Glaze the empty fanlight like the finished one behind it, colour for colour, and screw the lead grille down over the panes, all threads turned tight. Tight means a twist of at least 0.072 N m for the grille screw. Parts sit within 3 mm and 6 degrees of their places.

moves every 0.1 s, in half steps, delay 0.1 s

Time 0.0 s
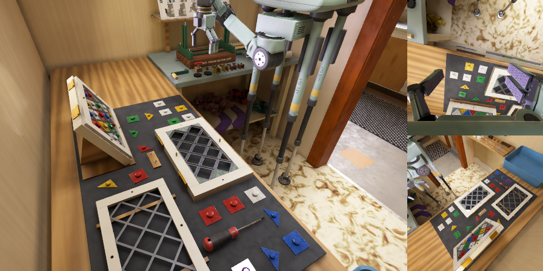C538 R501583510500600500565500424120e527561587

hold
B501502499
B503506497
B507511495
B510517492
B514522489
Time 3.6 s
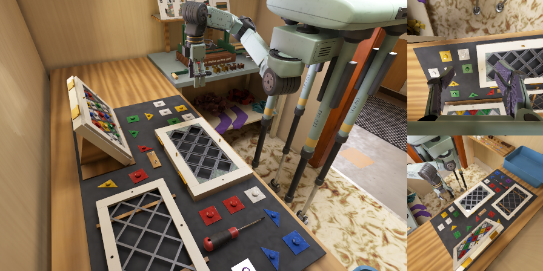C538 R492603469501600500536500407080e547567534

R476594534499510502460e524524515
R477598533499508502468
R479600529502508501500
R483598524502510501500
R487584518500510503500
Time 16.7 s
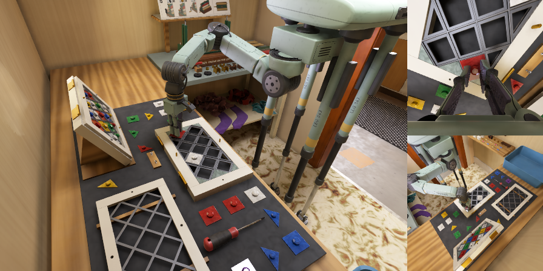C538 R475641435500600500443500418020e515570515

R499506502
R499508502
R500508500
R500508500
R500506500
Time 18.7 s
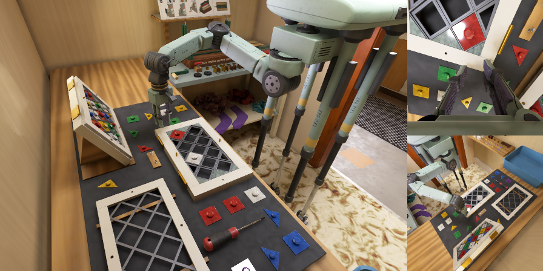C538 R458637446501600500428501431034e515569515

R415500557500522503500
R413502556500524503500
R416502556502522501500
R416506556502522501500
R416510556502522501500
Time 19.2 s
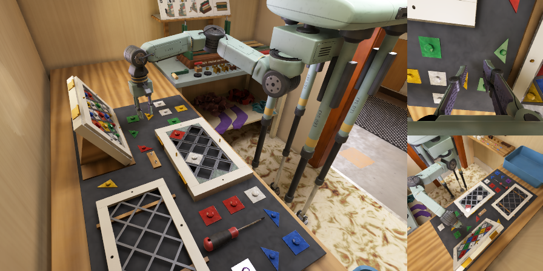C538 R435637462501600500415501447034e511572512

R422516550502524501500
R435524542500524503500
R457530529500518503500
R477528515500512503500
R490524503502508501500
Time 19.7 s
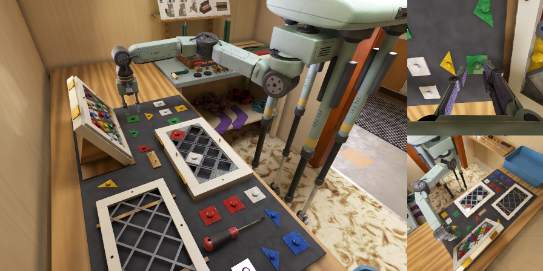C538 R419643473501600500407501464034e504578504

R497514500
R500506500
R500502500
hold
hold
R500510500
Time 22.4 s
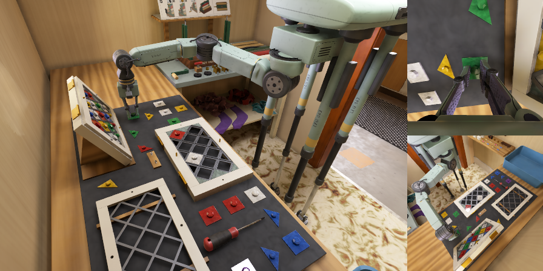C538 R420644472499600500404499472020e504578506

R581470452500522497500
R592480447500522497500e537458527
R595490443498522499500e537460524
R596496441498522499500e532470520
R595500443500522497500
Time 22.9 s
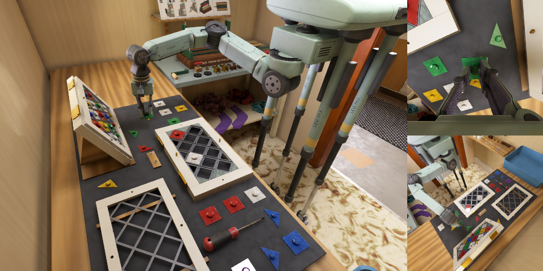C538 R441636459499600500400499492020e514568513

R596502441500522497500e518494516
R596500441498522499500e513510517
R595500443498522499500
R594500444500524497500
R593502441500524497500e494510498
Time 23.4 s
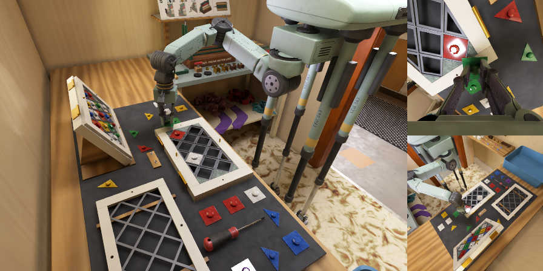C538 R466636444499600500401499512020e519565517

R584504447498522499500e492520501
R570510457498522499500e491510496
R549514469500518497500e489496487
R530520479498512499500
R513520492500508500500
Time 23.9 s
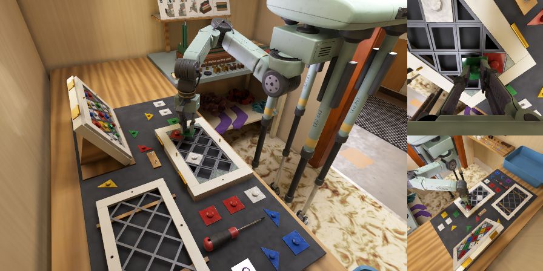C538 R487638432500600500405500532020e518565516

R504514498
hold
R500502500
hold
hold
hold
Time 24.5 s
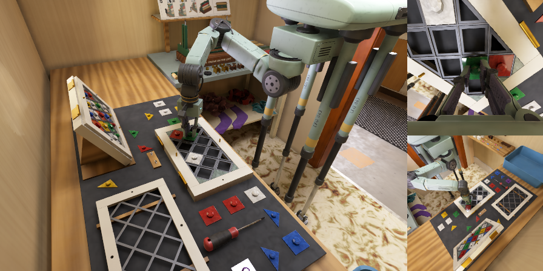C538 R488641431500600500406500535020e517566515

R500502500
R499506502498502499500
R500508500
R500510500
R500508500
hold
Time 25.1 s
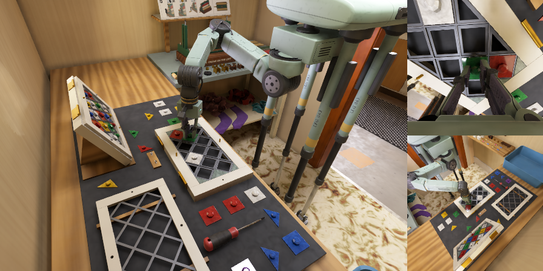C538 R488643431500600499407501536020e517567515

R500502500
hold
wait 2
R500500500500500500510
R500500500500500500509
hold
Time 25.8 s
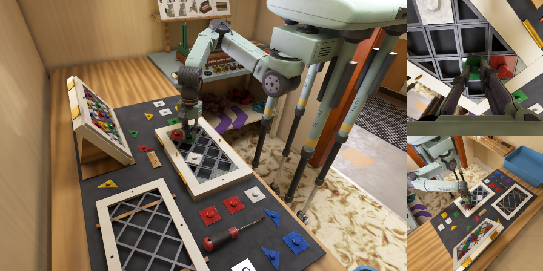C538 R488644431500600500407500536021e516567515

hold
R498494499
R498484499
R491474509502506501500
R475470524503514500500
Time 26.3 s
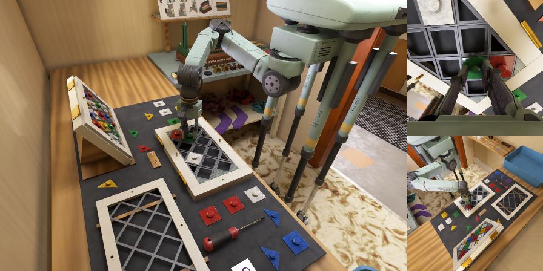C538 R488641431500600500407500536029e517566515

R454476543500518500500
R437486561500520500500
R424494571500520500500
R421500573500520500500
R421502573500520500500
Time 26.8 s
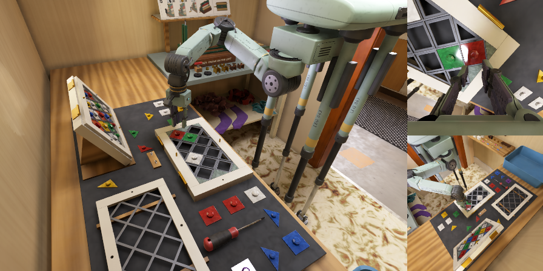C538 R475637443500600500413500550029e522565519

R419500575502520501500
R419500575502518501500
R419502575502520501500
R423504573502520501500
R423508573502520501500
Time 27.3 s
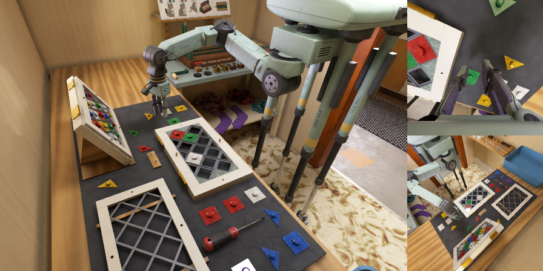C538 R453637463501600500424501565029e522569521

R430516563500520503500
R442524554500520503500
R460528535500516503500
R480530518502512501500
R492522504502508501500
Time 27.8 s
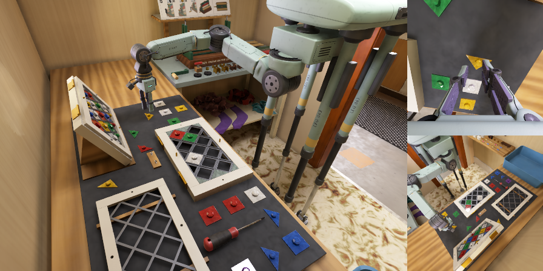C538 R436642480501600500438500578029e517575519

R497514500
hold
hold
hold
hold
R500512497
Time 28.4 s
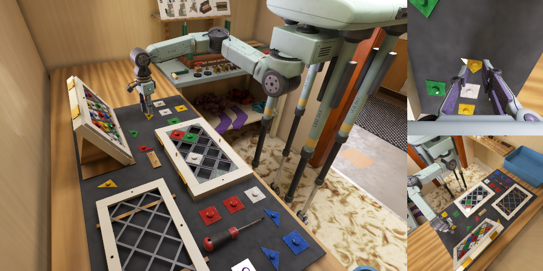C538 R436645480500600501440500580029e517575519

R501524496
R501526496
R501516498
R500508500
R500504500
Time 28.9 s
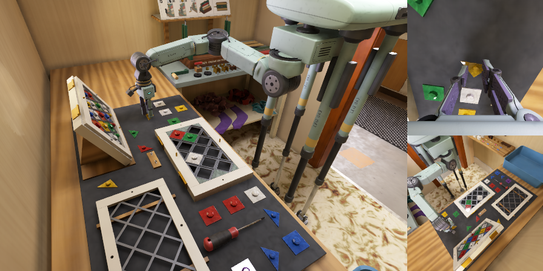C538 R436649479500600500440500580029e516577519

hold
R500502500499500502471
hold
hold
hold
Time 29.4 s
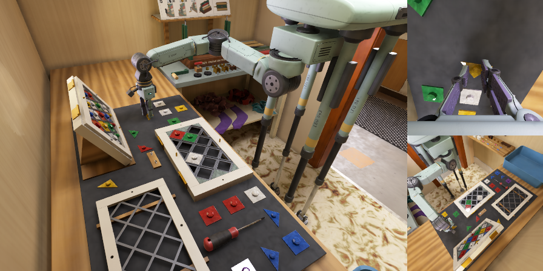C538 R436650479499600500440500580022e517578519

R500500500
hold
hold
hold
R500498500
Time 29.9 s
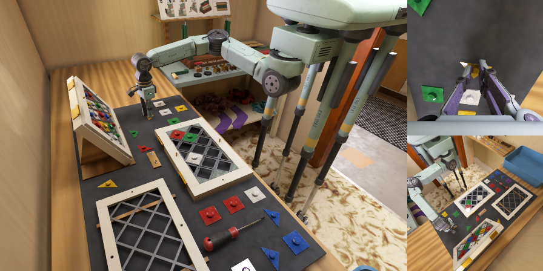C538 R436650479499600500440500580014e517578519

R500488500
R501474498
R509460487
R518450471
R532452449500498497500
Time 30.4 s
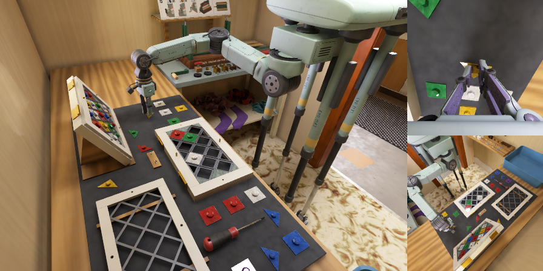C538 R437645478499600500440500580013e517575519

R543460430
R551476418
R554488418
R555496416
R553498415
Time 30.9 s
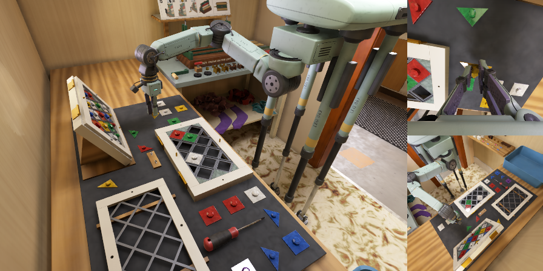C538 R448636460500600500439500579013e518568517

R553498415
R554500413
R553500415
R553500415
R553500415500498500500e468514470
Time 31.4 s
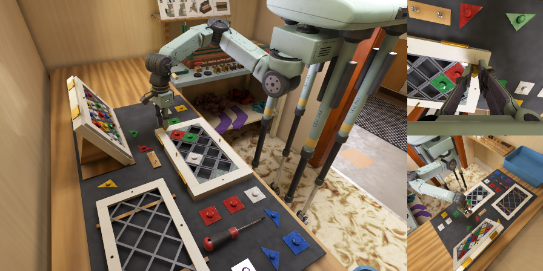C538 R464636435500600500439500579013e512563509

R553500415e460530467
R553504415e460520459
R551504418
R548508426
R537512441
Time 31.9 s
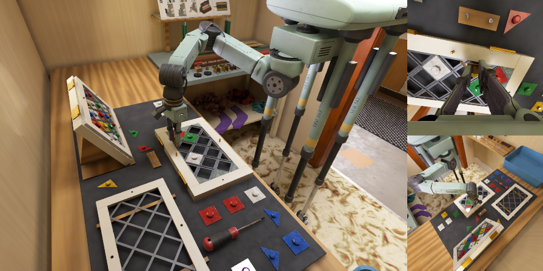C538 R477637415500600500438500579013e504566500

R525516461
R515518479
R506516492
hold
R497502500
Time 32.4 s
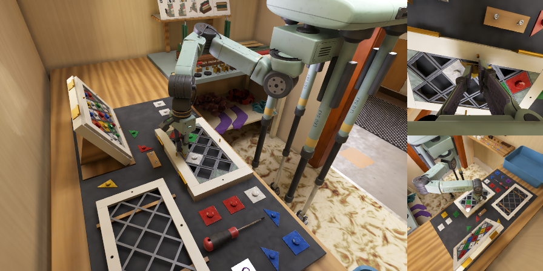C538 R483641405500600500438500579013e500567493

R500502500
R500502500
R500500500500498500500
hold
hold
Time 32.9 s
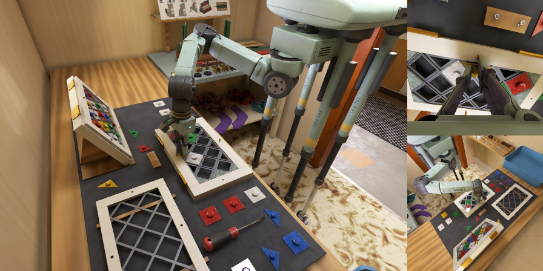C538 R483641405500600500438500578013e500567493

R499502502500502500500
R499504502
R500508500
R500510500
R500508500
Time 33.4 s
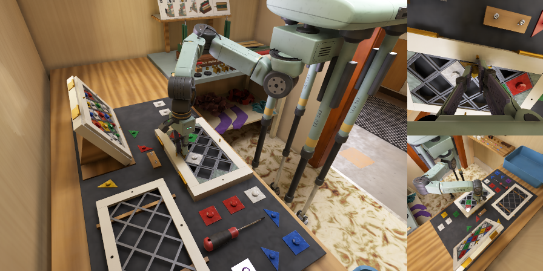C538 R483642405500600500438500579013e500568493

R500506500
hold
hold
hold
R500500500500500500510
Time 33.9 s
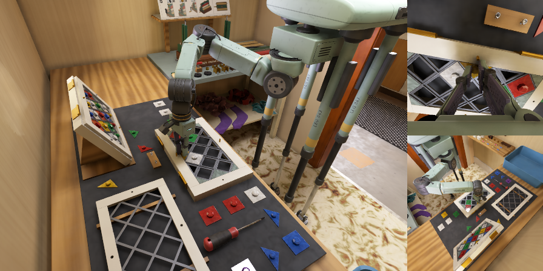C538 R483643405500600500438500579013e499568493

hold
hold
hold
R500498500
R500488500
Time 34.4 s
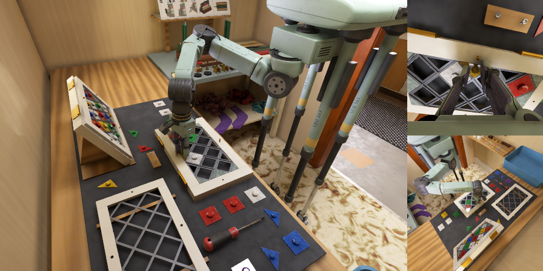C538 R483643405500600500438500579024e499568493

R496476499500502500504
R478470489500504500500
R457470477500504500500
R434482465500504500500
R417492455500504500500
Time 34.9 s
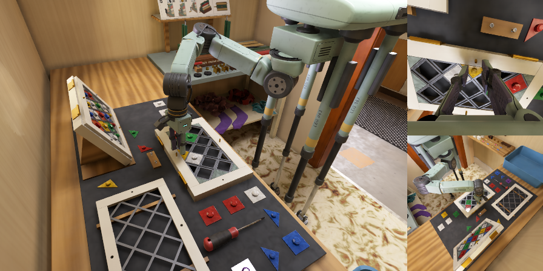C538 R478638403500600500440500580028e499566490

R410498453500504500500
R409500452500504500500
R409502452502504501500
R409502452500504503500
R407502451499504502500
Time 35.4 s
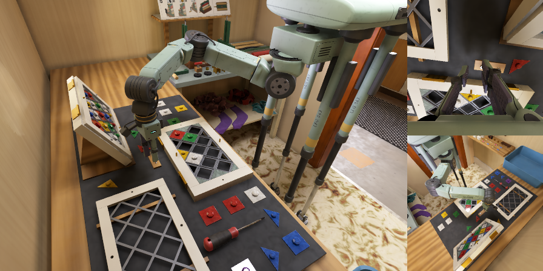C538 R455637391501600500443500582028e491570473

R406504453499506502500
R409508452
R410512453500504503500
R423522460500504503500
R440528470499504504500
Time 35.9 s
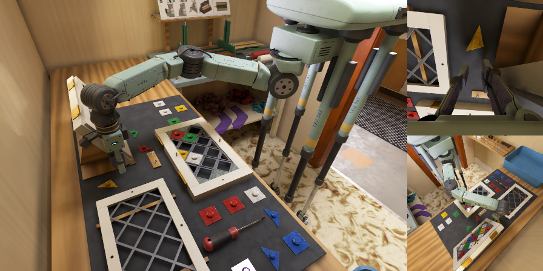C538 R430638378502600500447501585028e488577447

R464530482499504504500
R481528492500504503500
R494520498500504503500
R497510500
R500504500
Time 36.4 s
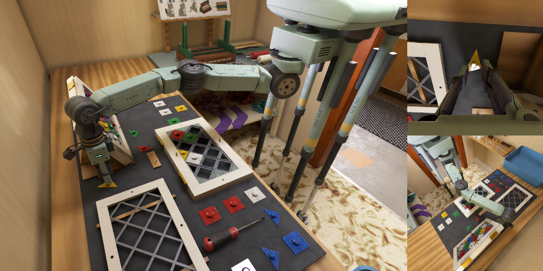C538 R422645374501600500450500587028e488584434

hold
hold
hold
R499500494
R499504492
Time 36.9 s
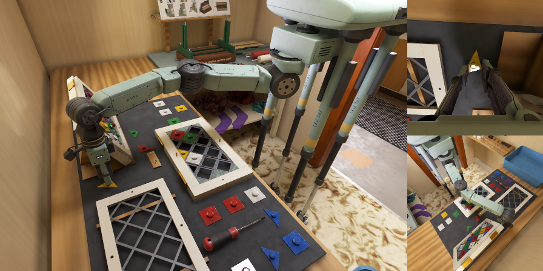C538 R421645374500600500450500587028e488584435

R500512493
R500518497
R501518498
R500516500
R500510500
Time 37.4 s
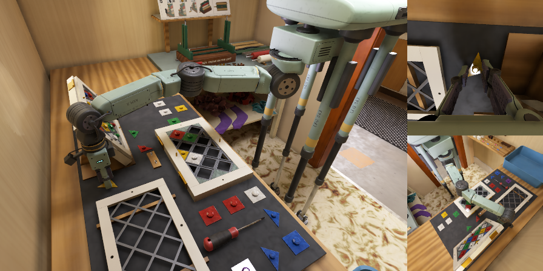C538 R422649372500600500450500587028e488586433

R500506500500500500472
hold
hold
hold
hold
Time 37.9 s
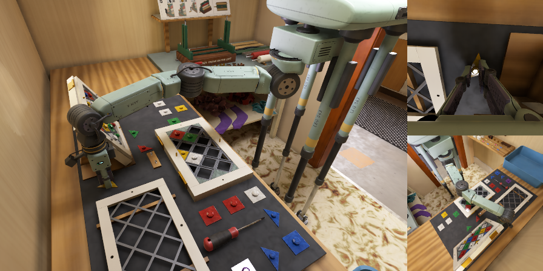C538 R421650372500600500450500587014e488586433

hold
hold
hold
R500498500
R500488500
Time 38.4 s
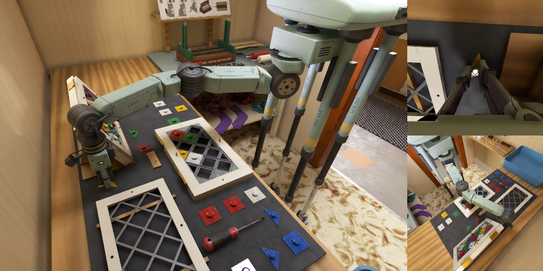C538 R421650372500600500450500587013e488586433

R502476501500496500500
R514460508500488500500
R530448516500480500500
R553450528500468500500
R576462542500458497500
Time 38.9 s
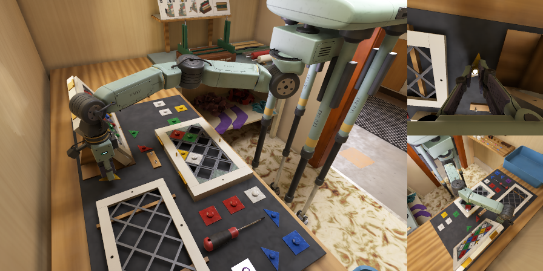C538 R426640374499600500441499581013e488581439

R590476552500446497500
R593486556500440497500
R593494559502436497500
R593498562502434497500
R591500562500434497500
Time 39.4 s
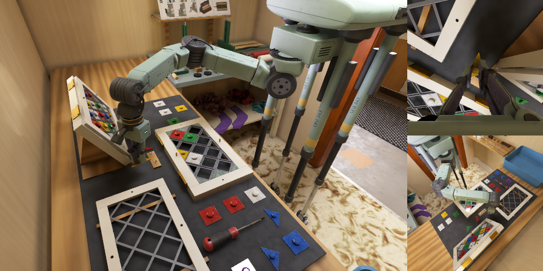C538 R450636389499600500409499541013e489573467

R590502567500434497500
R586500569500436497500
R583500569502436497500
R583500574502434497500
R581500575500434497500
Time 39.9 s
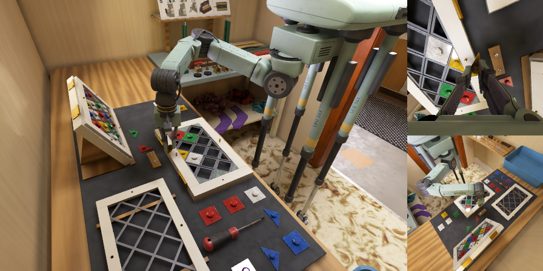C538 R473636407499600500402499482013e497571491

R579500579500434497500
R576500579501436498500
R572504578501440498500e559528579
R567506578501444498500
R557508568501456498500
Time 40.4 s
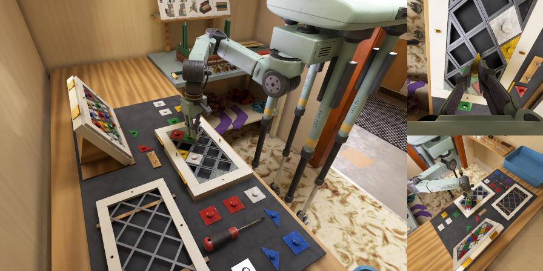C538 R494636427499600500428499431013e512575514

R545510557501468498500
R528516537500480497500
R515520520500488497500
R505516506
R502508501500498500500
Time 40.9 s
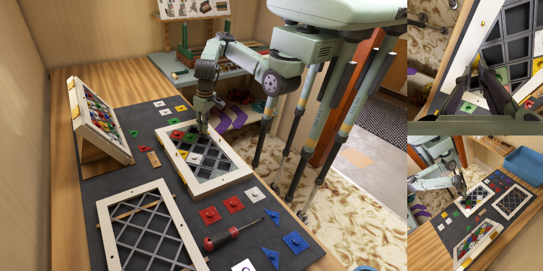C538 R502640438501600500445500417013e524581526

R500504500
hold
hold
hold
R502502501502500501500
R503506500
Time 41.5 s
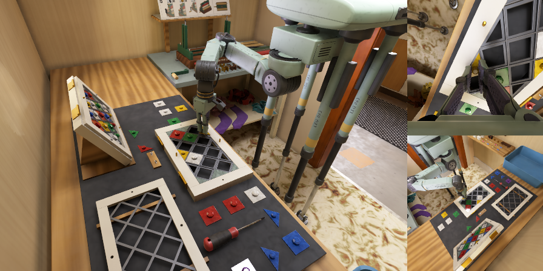C538 R503641438500600500445500416013e524582526

R503510500
R500510500
R500508500
R500506500
hold
